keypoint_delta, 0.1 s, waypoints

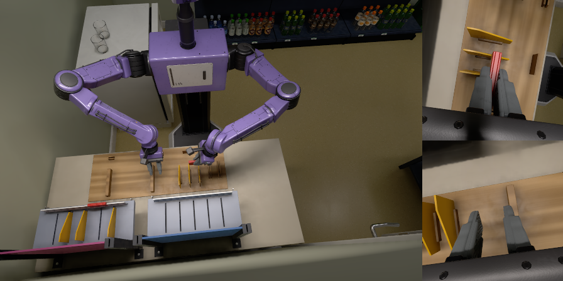R -248 1069 344, 5 87 -50, -99 0 -10, 31. L -53 999 368, -42 91 -5, -10 1 99, 10. Base. Camera 1205, 1 90 43, 100 -1 0

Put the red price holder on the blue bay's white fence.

R500500499499499501500499501 L528457448501500497500501505 B500500500
